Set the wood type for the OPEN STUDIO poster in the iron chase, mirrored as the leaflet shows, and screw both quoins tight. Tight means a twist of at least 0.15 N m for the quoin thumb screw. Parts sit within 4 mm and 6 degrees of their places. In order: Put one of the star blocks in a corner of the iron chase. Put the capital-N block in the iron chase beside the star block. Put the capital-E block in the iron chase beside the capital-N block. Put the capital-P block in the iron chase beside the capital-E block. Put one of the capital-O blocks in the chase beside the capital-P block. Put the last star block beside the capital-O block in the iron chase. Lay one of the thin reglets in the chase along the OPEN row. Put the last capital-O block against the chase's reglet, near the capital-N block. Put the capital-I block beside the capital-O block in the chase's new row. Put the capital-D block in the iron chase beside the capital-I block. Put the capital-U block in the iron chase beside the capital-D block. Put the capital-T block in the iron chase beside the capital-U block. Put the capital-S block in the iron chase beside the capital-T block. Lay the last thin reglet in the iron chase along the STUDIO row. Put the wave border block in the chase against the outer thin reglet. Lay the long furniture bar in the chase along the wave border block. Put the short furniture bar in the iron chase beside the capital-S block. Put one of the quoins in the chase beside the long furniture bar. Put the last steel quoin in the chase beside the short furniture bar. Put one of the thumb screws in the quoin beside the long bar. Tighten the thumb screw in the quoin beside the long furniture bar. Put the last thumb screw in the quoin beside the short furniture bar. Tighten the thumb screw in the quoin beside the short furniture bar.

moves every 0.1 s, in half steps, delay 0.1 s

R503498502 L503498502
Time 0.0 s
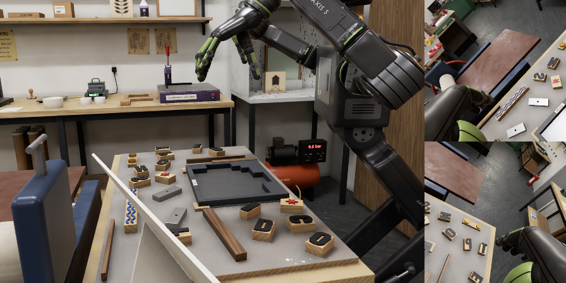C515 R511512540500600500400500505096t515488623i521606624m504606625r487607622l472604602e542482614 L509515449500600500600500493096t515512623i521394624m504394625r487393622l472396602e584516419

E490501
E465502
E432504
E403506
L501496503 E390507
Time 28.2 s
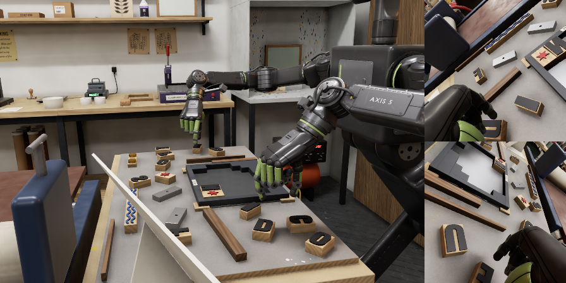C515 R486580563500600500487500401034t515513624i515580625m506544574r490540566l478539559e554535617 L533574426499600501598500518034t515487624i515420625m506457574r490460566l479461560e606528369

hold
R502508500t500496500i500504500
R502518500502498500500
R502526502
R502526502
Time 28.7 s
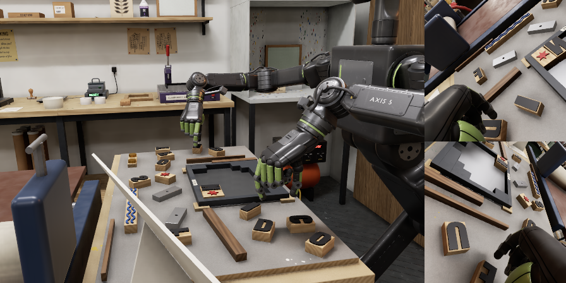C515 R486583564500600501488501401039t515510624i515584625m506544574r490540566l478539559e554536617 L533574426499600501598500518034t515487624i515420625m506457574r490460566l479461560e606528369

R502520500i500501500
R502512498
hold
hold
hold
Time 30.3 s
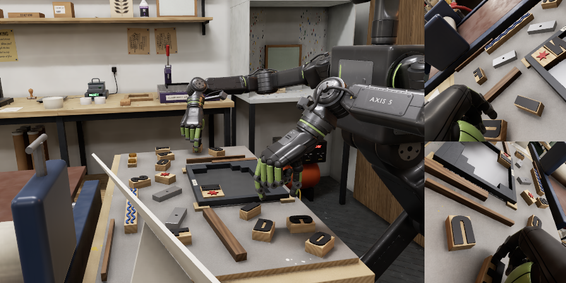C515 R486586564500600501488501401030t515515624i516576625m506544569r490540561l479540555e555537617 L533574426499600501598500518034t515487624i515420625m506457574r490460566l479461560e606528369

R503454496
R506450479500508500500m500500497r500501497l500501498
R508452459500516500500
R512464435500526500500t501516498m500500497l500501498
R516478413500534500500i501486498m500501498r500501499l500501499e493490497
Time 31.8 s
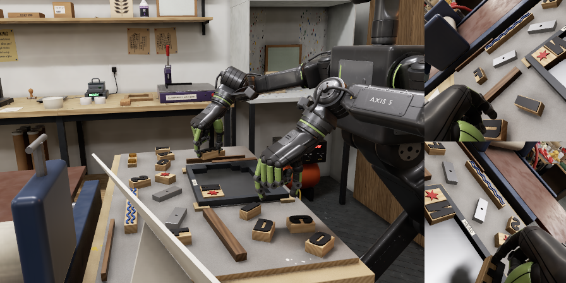C515 R497574497500600501414500449030t515516624i515576625m506545563r490542556l478542551e531539588 L533574426500600501598500518034t515487624i515420625m506457574r490460566l479461560e606528369

R519516400500542500500e470510368
R516522415500536502500
R511522439500526502500
R509518461500518500500
R506510481
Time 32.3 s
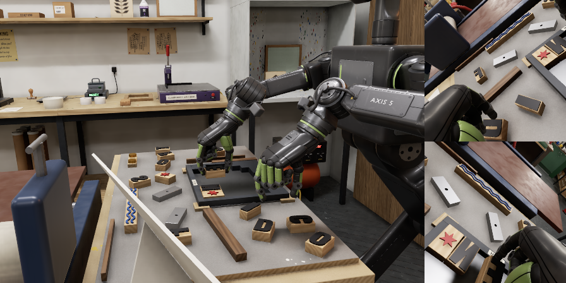C515 R501579474500600501402500479030t515516624i515576625m506545563r490542556l478542551e524542557 L533574426499600501598500518034t515487624i515420625m506457574r490460566l479461560e606528369

hold
hold
hold
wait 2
R501498504
hold
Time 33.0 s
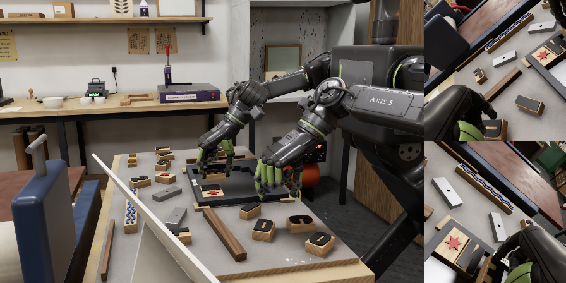C515 R502580472500600501402500481030t515516624i515576625m506545563r490542556l478542551e525543554 L533574426499600501598500518034t515487624i515420625m506457574r490460566l479461560e606528369

R501498504
hold
hold
R500508502496502501500
R497518504494504501500
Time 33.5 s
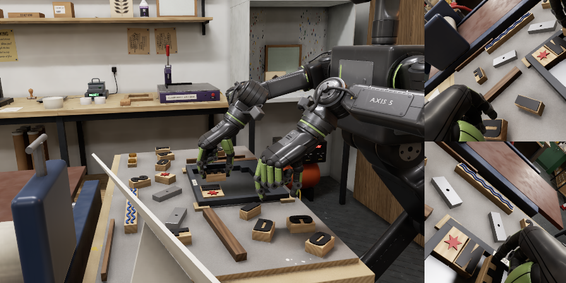C515 R501580473500600500402500481030t515516624i515576625m506545563r490542556l478542551e525543554 L533574426499600501598500518034t515487624i515420625m506457574r490460566l479461560e606528369

R499524506496502499500
R499524504498500500500
R502520500
R502512498
R503504494
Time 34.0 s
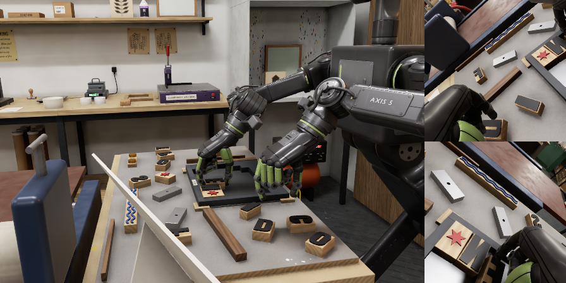C515 R501587473500600498402500482030t515516624i515576625m506545563r490542556l478542551e526547556 L533574426499600501598500518034t515487624i515420625m506457574r490460566l479461560e606528369

R503500493
R503498494
hold
hold
hold
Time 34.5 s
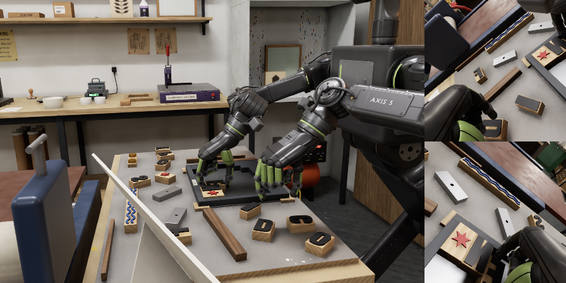C515 R501587471500600498402500482030t515516624i515576625m506545563r490542556l478542551e526548554 L533574426499600501598500518034t515487624i515420625m506457574r490460566l479461560e606528369

R502498502500500502500t500507499i500493499
R504498503499500506500t499500500i500499500
R504498503499500508500t500498500i500502500
R504496503499500508500t500497500i500503500
R506494503498500512500
R506490503497500516500
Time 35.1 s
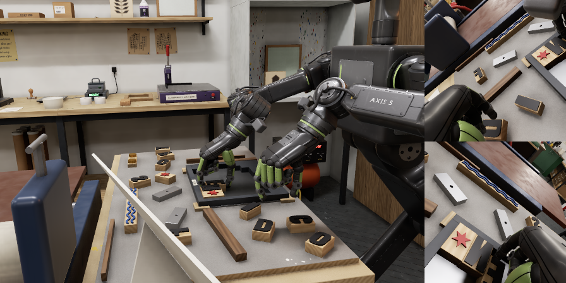C515 R501587471496600497402496482033t515514624i515578625m506545563r490542556l478542551e526548555 L533574426499600501598500518034t515487624i515420625m506457574r490460566l479461560e606528369

R506490503496500524500i500501500m500499504r500498503l500500502e499498506
R504490503495500528500t500501500m500498507r500498506l501498505e499498504
R492492501497500518500m500499507r500498506l500499503e500498500
R480496496m500500506r500500502l501498505e498496498
R478498496r500500502l501498503
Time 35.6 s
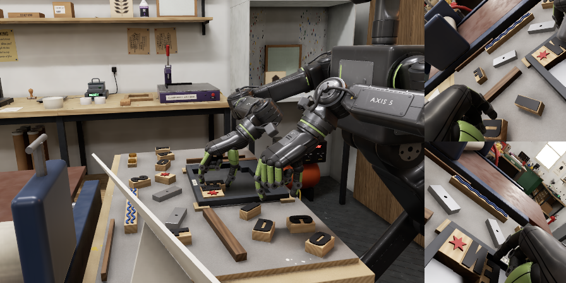C515 R501585471477597494404477483034t515513624i515580625m506543570r490540561l478540555e526548556 L533574426499600501598500518034t515487624i515420625m506457574r490460566l479461560e606528369

R482498497r500500502l501499503
R488496498
Rr500500502
R506494503
R513490505
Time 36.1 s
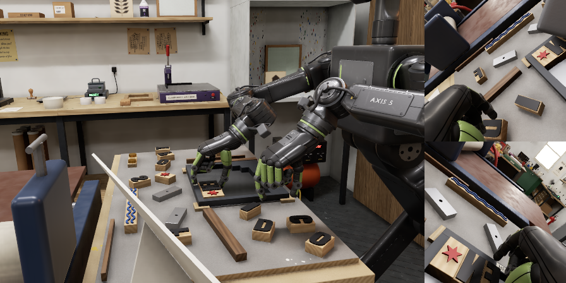C515 R497585470478597494404477483036t515511624i515580625m506543573r490540564l479539559e526547555 L533574426499600501598500518034t515487624i515420625m506457574r490460566l479461560e606528369

R511482504
R505472505m500500501
R494462519500498500500r500500501
R482458539501496496500l500500501
R468468563501492494500e498472567
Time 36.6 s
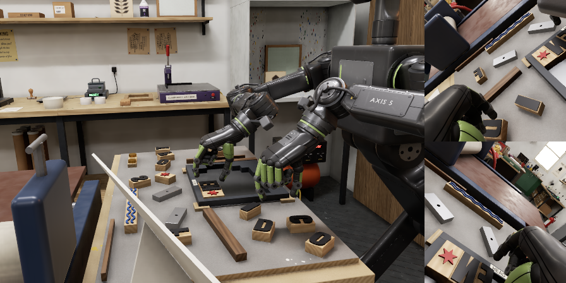C515 R498579472477597494404476482034t515513624i515580625m506543574r490540565l479539559e525545556 L533574426499600501598500518034t515487624i515420625m506457574r490460566l479461560e606528369

R458482582501490492500e505474584
R451492597501488492500e516482601
R448496602502488490500e524482602
R446496606504488491500
R445496608504486491500
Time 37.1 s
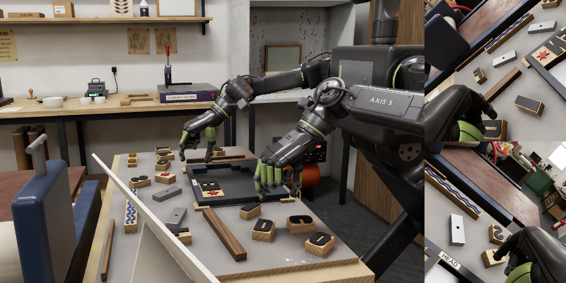C515 R486575493485599494405484473034t515513624i515580625m506543574r490540566l479539560e528539580 L533574426499600501598500518034t515487624i515420625m506457574r490460566l479461560e606528369

R445498608504486491500
R445498608503488493500
R446502606503488493500
R446506604503488493500e525482541
R452512595505488493500
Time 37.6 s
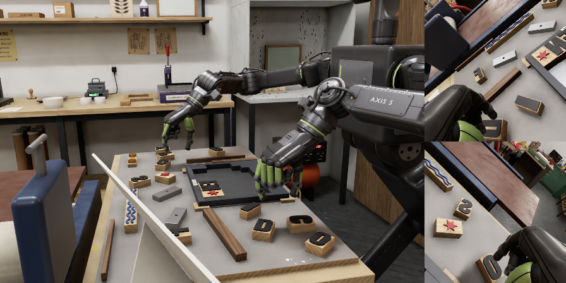C515 R471575522494600496408493461034t515513624i515580625m506543574r490540566l479539560e537535599 L533574426499600501598500518034t515487624i515420625m506457574r490460566l479461560e606528369

R459516580505490495500
R471518558503492496500
R480516541503494496500
R492508521
hold
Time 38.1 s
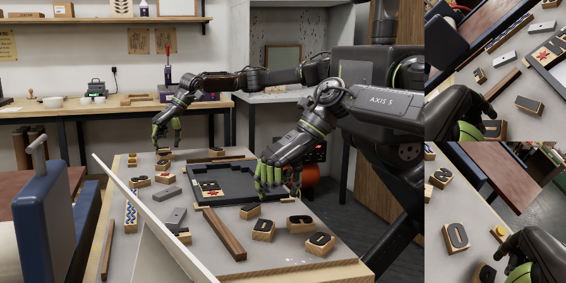C515 R462580540499600499411499454034t515513624i515580625m506543574r490540566l479539560e540534604 L533574426499600501598500518034t515487624i515420625m506457574r490460566l479461560e606528369

hold
hold
hold
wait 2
R502498498
hold
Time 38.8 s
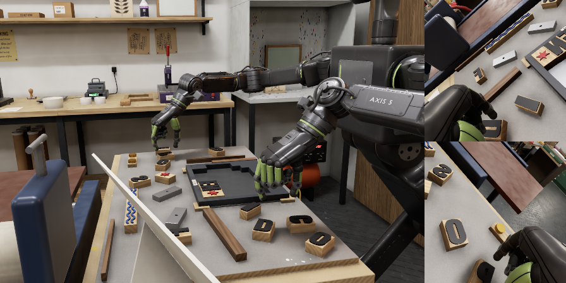C515 R461580542500600500412500453034t515513624i515580625m506543574r490540566l479539560e540534604 L533574426499600501598500518034t515487624i515420625m506457574r490460566l479461560e606528369

hold
hold
R500508498t500496500i500504500
R500520498
R500528498
R500526498
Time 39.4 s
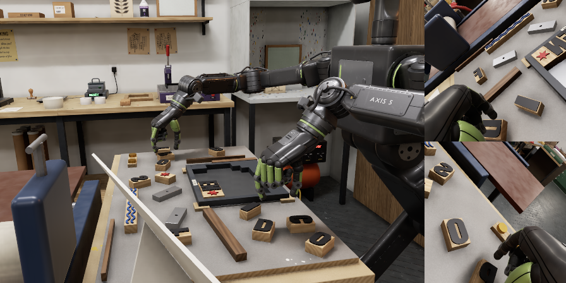C515 R461583541500600500412500453038t515510624i515583625m506543574r490540566l479539560e540535603 L533574426499600501598500518034t515487624i515420625m506457574r490460566l479461560e606528369

R500518500i500501500
R502510500
R502504500
hold
hold
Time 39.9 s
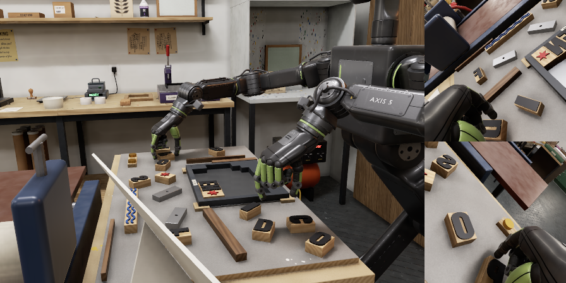C515 R461588541500600500412500453041t515509624i515585625m506543574r490540566l479539560e540537603 L533574426499600501598500518034t515487624i515420625m506457574r490460566l479461560e606528369

hold
R502500500t500511500i500489500 L510500490496492499500t500504500i500496500
R502502500t500504500i500496500 L519504477494480497500
Rt500503500i500497500 L527508464493470497500
Ri500497500 L533512453491462496500
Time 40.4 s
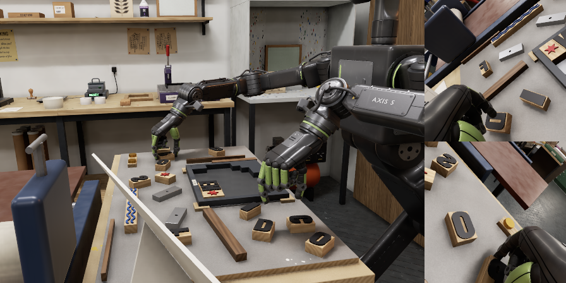C515 R461588541500600500412500453033t515514624i515579625m506543574r490540566l479539560e540537603 L535575423501600499596500527038t515490624i515416625m506457574r490460566l479461560e606528369

Rt501506499i501491499m500500499r500501499l500500499 L539516442487454494500i500499500
Rt501512498i501486498m500500497r500500497l501500497 L542518439487450492500
Rt501514498i502486498 L539514444489454492500
R502496500t500516498i501485498m500500497r500500497l501501497 L533510451489460492500
R502486500m500500497r500500497l501500497 L525506464493470495500e500494500
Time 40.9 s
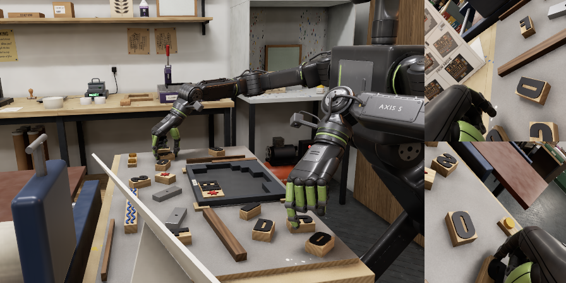C515 R461588541500600500412500453030t515515624i515576625m506543571r490540563l479539557e540537603 L545579407509599491577499564040t515491624i515415625m506457574r490460566l479461560e610529368

R502472502m500500497r500500497l500500498 L517504475495480495500
R502458502t501515498i502485497m500500497r500500497l500500498 L511502486496490497500
R505452497e496476501
R513450482500502500500m500500497r500501497l500501498
R525454462500506500500 L502498502500500500500
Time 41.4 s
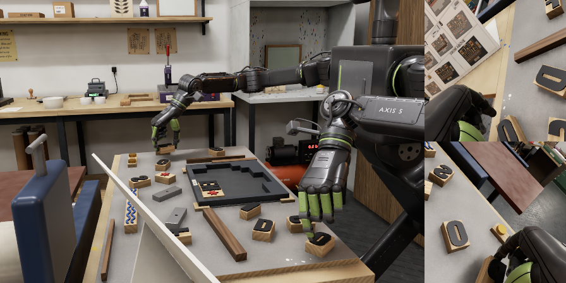C515 R461580540500600500412500453030t515515624i515576625m506543567r490540559l479540554e540534603 L548580403513599489568499573040t515491624i515415625m506457574r490460566l479461560e610528368

R540468438500510500500m500500497l500501498
R551482420500512500500
R561492403500512500500m500501498r500501499l500501499
R568498395500514500500
R571500391500516498500e463504436
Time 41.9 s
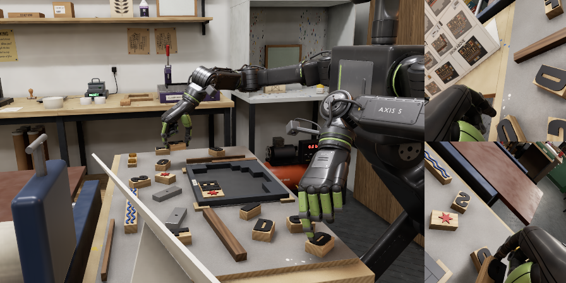C515 R474574520499600500407499462030t515515624i515576625m506544563r490541557l478541551e536532598 L548580403513599489568499573040t515491624i515415625m506457574r490460566l479461560e610528368

R571500391500516498500m500501500r499502499e461500426
R569502391500516500500
R568508395500514500500
R562514406500514500500
R553520420500512500500
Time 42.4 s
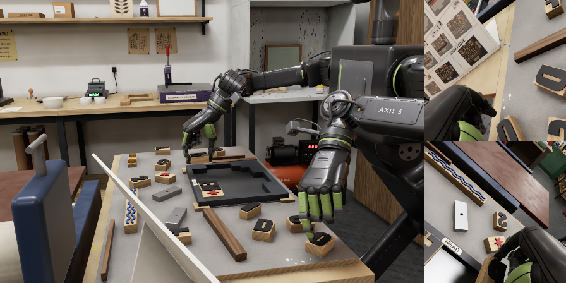C515 R492575491500600500403500476031t515515624i515576625m506545563r490543556l478542551e526535577 L548581403513599489568499573040t515491624i515415625m506457574r490460566l479461560e610528368

R539520442500508500500
R527516462498506500500e496508457
R515508483
hold
R502498502
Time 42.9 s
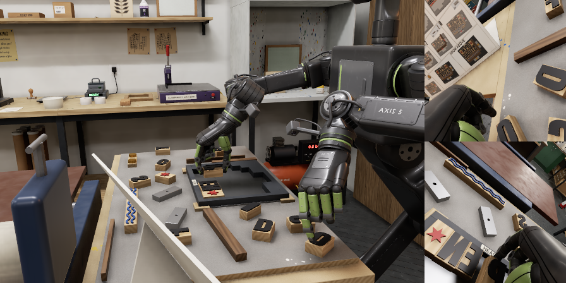C515 R500580479500600499402499482031t515515624i515576625m506545563r490543556l478542551e524538562 L548581403513599489568499573040t515491624i515415625m506457574r490460566l479461560e610528368

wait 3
R501498504
hold
R501498504
hold
hold
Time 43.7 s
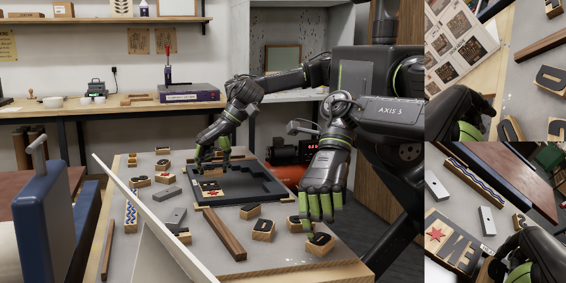C515 R500580480500600499402500482031t515515624i515576625m506545563r490543556l478542551e524538562 L548581403513599489568499573040t515491624i515415625m506457574r490460566l479461560e610528368

hold
R502508502t502515498 L500506500
R501520504498502502500 L498516500500498500500
R499528504 L498524502
R500528502 L500524502498498502500
R502520500 L502518502
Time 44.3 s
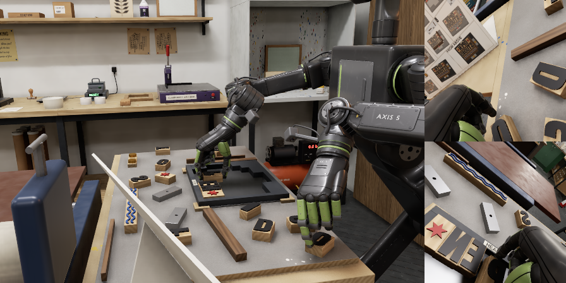C515 R499585480499600498401499483031t515515624i515576625m506545563r490543556l478542551e524540563 L548585402513599489567499574040t515491624i515415625m506457574r490460566l479461560e610529368

R504512501 L502508502
R503504496 L502502502
R503500493
hold
hold
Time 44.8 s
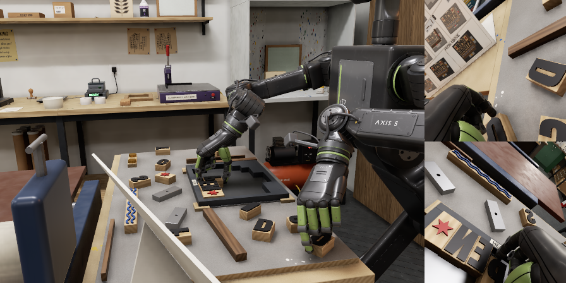C515 R500587478499600498402499483031t515515624i515576625m506545563r490543556l478542551e525542562 L548587402513599489567500574040t515491624i515415625m506457574r490460566l479461560e609530369

hold
R502500502498500502500t501508499i501493499 L502500502t500489500i500511500
R504498503497500506500t499500500i500499500 L502502502t500496500i500504500l500500499
R504498503499500506500t500498500i500502500 L502502502t500497500i500503500l500499500
R504498501499500506500t500497500i500503500 Lt500499500i500503500
R506494501498500512500 Lt500493499i501509499m500500499r500500498l500500499
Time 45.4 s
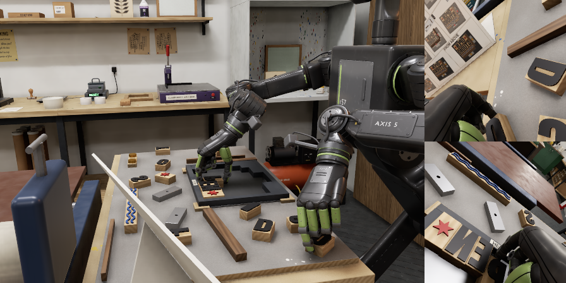C515 R500587479497600497402496483033t515513624i515577625m506545563r490543556l478542551e525543562 L548588402513599489567500574032t515486624i515421626m506457574r490460566l479461559e609531369

R506488503497500518500 Lt501488498i502514498m500500497r500500497l500500497
R505488505496500524500t501500500i500501500m500499505r500499502l500500502 Lt501486498i502514498r500500497
R504488503495500526500t500501500i500501500m500499506r500498506l500499504e500498500 L502494502t501485498i501515498m500500497r500500497l501499497
R492492499497500516500i500501500m500500506r500499504l501497504 L502484502m500500497r500500497
R480496496499500506500m500500506r501497504l501498505 L500472500m500500497r500500497l501499498
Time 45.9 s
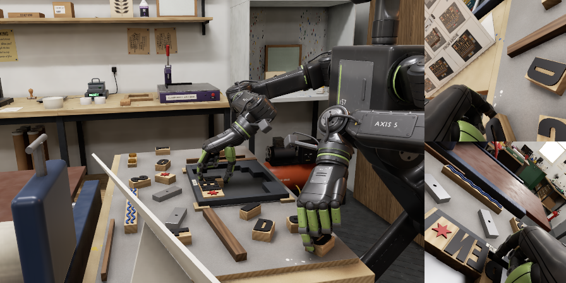C515 R500585478480598494404479483035t515512624i515580625m506544567r490542558l478541553e525543563 L548588402513599489567500574029t515484624i516424625m506457571r490460562l479460556e609531369

R478498496m500499505r501498503l501499504 L500462500m500500497r500500497l500500498
R482496497m500499503r500499503l500500502 L501454504
R488496500l500500501 L492450519500504500500m500500497r500499497l500500498
L484454532500508500500
R504496503r500501501 L487470526m500500497l500499498
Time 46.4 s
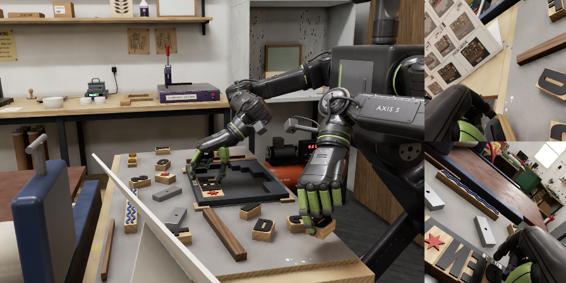C515 R495585477478597494404477483036t515511624i515580625m506543573r490540564l478539558e525543562 L547578403512599489568500574029t515484624i515424626m506457566r491460558l479460553e608528368

R513492505t501503500 Lm500499498r499499499
R514482503
R506470503 L501498506
R487460514500500498500r500500501l501500501 L483492536500506500500m500499499r500498499
R470456529501500494500t500499500m500500501e495466526 L463488566500514500500e420508524
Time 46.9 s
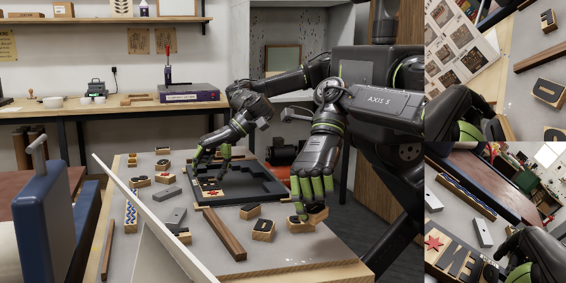C515 R497581477477597494404477483034t515513624i515580625m506543573r490540565l478539559e525542562 L545574407512599488569500572030t515484624i515424626m506456563r490458556l478459551e604528369

R449466545501500492500e499466538 L449490590500520500500e398492534
R434478559504500491500 L445494600500520500500e392472545
R424488569505500487500 L444496602502520500500e396458554
R417492574503500486500 L447496600502522500500e404450559
R415494576503500486500e505492527 L447496600502522500500e412448569
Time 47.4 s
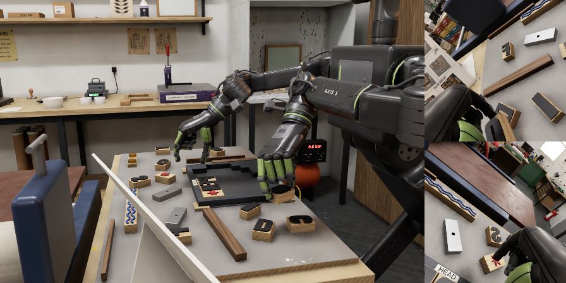C515 R482574490486599497403485483035t515513624i515580625m506543574r490540566l479539559e525534573 L532573429511598486580500560030t515484624i515424626m506455562r490457556l478459551e578524380

R415496576503500486500e507488530 L445498600500522502500e419464574
R424500569502498488500 L445498600500520502500e427486578
R434494557501500492500 L445496600502522500500e437500578
R454496540501500494500 L445498598502522500500e445504577
R471498527503500496500 L446498596502522502500e453502577
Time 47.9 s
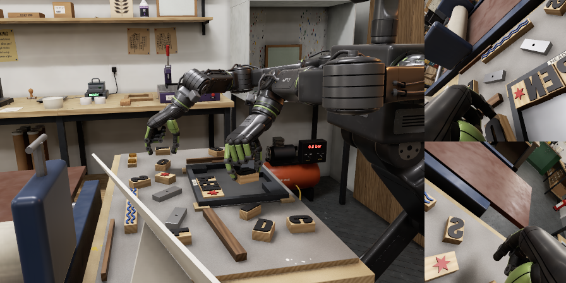C515 R461574508498600499402498482035t515513624i515580625m506543574r490540566l479539559e526530580 L517572456508598484590500543030t515484624i515424626m506455562r490457556l478459551e556516400

R487496514 L445500598502520502500e456502581
L450508596502520500500e462510582
L451512587502520502500e470512574
Re499508496 L461524570500516502500e478528561
R500496498500500500500 L470520551502512502500e486524544
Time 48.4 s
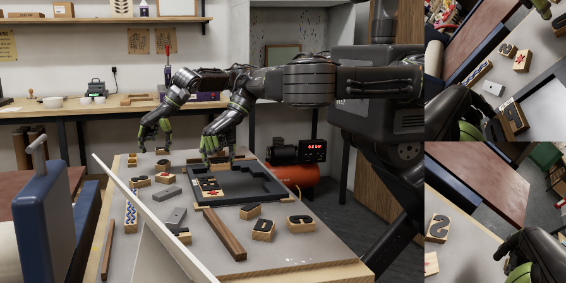C515 R457574512500600500402500482035t515513624i515580625m506543574r490540566l479539559e526529580 L503574480505598483596499526030t515484624i515424626m506455562r490457556l478459551e545518422

L482522533502508500500e492524531
L491506515
L500502502
hold
hold
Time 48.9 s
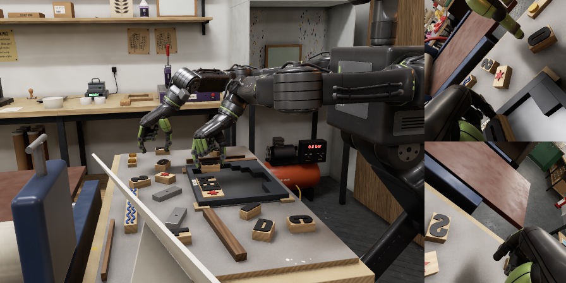C515 R457574512500600501402500482035t515513624i515580625m506543574r490540566l479539559e526531579 L497578490503598483598500519030t515484624i515424626m506455562r490457556l478459551e543522429

hold
hold
R503496496
L503498496
R503496496
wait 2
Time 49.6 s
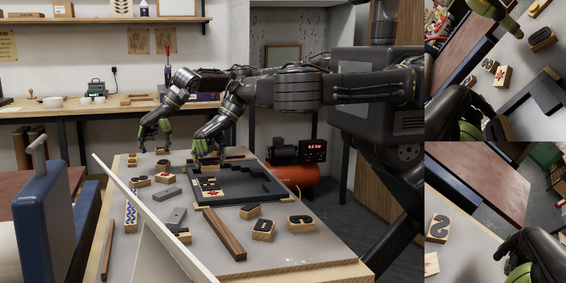C515 R457574512500600500402500482035t515513624i515580625m506543574r490540566l479539559e526531579 L497579490503599483598500519030t515484624i515424626m506455562r490457556l478459551e543522429

L505510497502502502500
L505524497
L503530496
L503528496
L502520498
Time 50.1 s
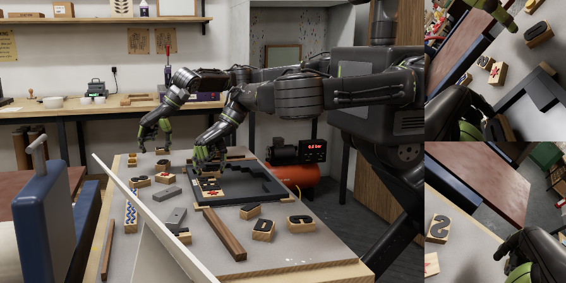C515 R457574512500600501402500482035t515513624i515580625m506543574r490540566l479539559e526531579 L497584490502599484598501518030t515484624i515424626m506455562r490457556l478459551e544525428

L503510496
L503504493
L504502489
hold
hold
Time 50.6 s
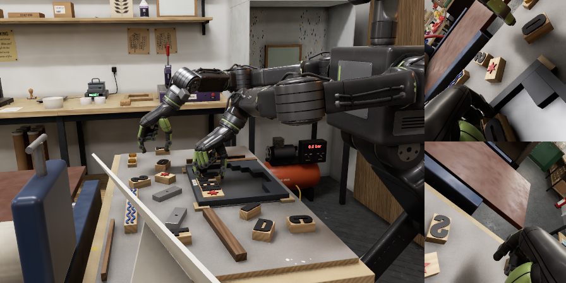C515 R457574512500600500402500482035t515513624i515580625m506543574r490540566l479539559e526531579 L497586489502599484598501518030t515484624i515424626m506455562r490457556l478459551e544527427

R502498498
hold
Rt500496500i500504500 Lt501489499i501511498
L505498497500500502500t500496500i500504500
L507498497499500506500t500501500i500499500
L507498497499500506500t500503500i500497500
L506496499499500508500t500503500i500497500
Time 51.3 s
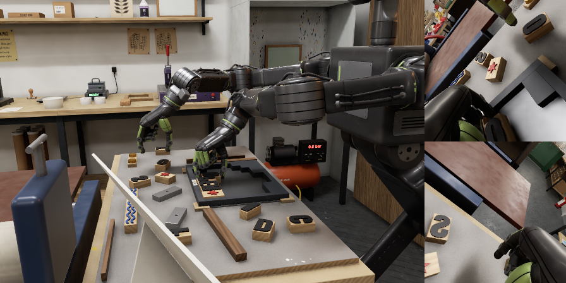C515 R457574512500600500402500482040t515509624i515584625m506543574r490540566l479539559e526531579 L498586488500599484598503518032t515485624i515422626m506455562r490457556l478459551e544527427

L506492499498502512500
L506488501497502518500i500498500m500500501
L506488501498502524500t500499500i500499500m500501505r500501502l501502503
L504488501495502526500t500499500m500501506r500502506l500502505
L493492495497502516500m500500506r500501504e499496504
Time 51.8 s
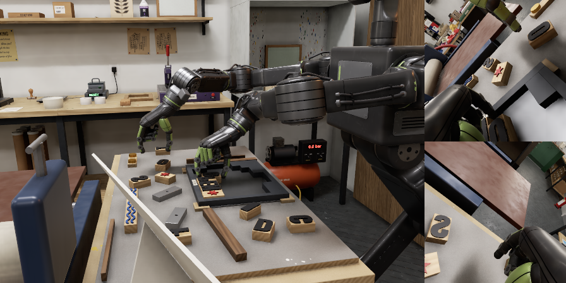C515 R457574512500600500402500482040t515509624i515584625m506543574r490540566l479539559e526531579 L498585489487597481597516516036t515488624i515419626m506455564r490457556l479459552e544526427

L481496492499500506500m500500506r500501506e500494498
L479498492m500501505r500501505l501500502e500496500
L483500495r500501503e500500498
L489498496r500500501l500500502
Ll500500502
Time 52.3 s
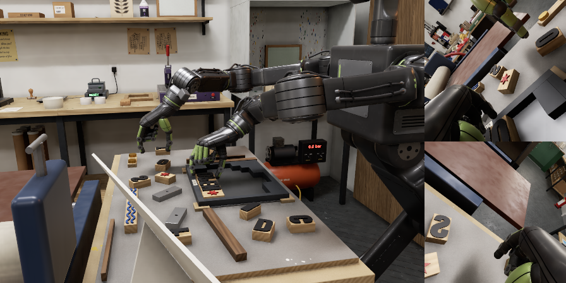C515 R457574512500600500402500482040t515509624i515584625m506543574r490540566l479539559e526530579 L494584487480596480596523516034t515487624i515419626m506457573r490460565l479461557e544526427

L506494499
L514490501
L512480500
L505470495r500500501
L493462480m500500501
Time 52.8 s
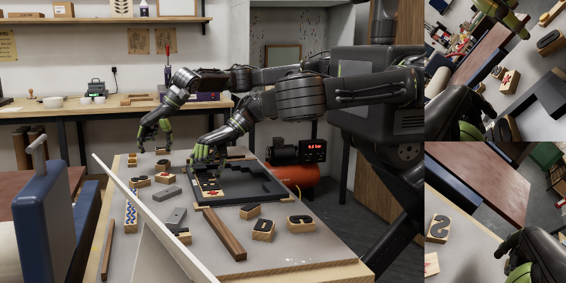C515 R457574512500600500402500482040t515509624i515584625m506543574r490540566l479539559e526530579 L495582487480596480596524516034t515487624i515419626m506457573r490459565l478461559e544525427

L483458462502500498500
L471466440504500499500e518474446
L460480419507500497500
L451490403507500497500
L446496394507502497500
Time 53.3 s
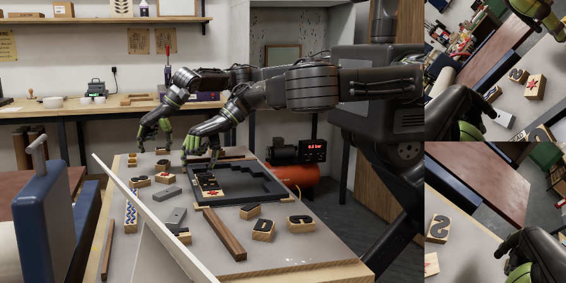C515 R457574512500600500402500482040t515509624i515584625m506543574r490540566l479539559e526530579 L488574476481597483596522516034t515487624i515419626m506457574r490460566l479461559e548519416

L445498392507502497500e536498438
R505498497500502500500 L447498392507500497500e532500449
R508500489500510500500 L446496394506500499500e528502458
R512502480500520500500 L444498394508500499500e527504464
R516508466500534500500 L445498392508500499500
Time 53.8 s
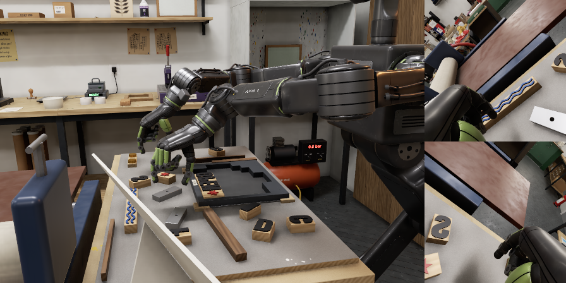C515 R457574511500600500401500485040t515509624i515584625m506543574r490540566l479539559e526530578 L473574447484598488597518517034t515487624i515419626m506457574r490460566l479461559e557519400

R523512455500546500500 L445500392507500497500
R526516446500554500500 L445502392507500497500
R529518442500558500500e487506404 L446508396506500499500
R526516446500554500500e494504409 L452514408504500499500
R522508457502546500500 L459518423504500499500
